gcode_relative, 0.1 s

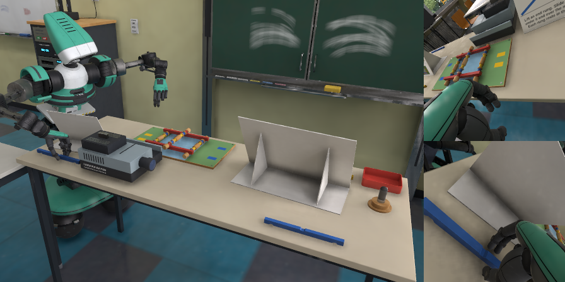R 588 -361 8, 21 6 -98, -25 97 0, 29, tips 15 25 125, 24 68 126, 7 68 126, -10 40 66, -21 39 59. L 552 231 90, -6 -6 -100, -74 67 0, 32, tips 15 -23 124, 23 -70 125, 6 -71 126, -10 -40 66, -21 -39 59. Base. Camera 1947 -991 715, -57 70 -42, 77 64 2

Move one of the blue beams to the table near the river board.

T1 G91 G1 X0.0 Y0.0 Z0.0 A0.0 B0.0 C0.0 S28.8
T2 G91 G1 X0.0 Y0.0 Z0.0 A0.0 B0.0 C0.0 S32.6
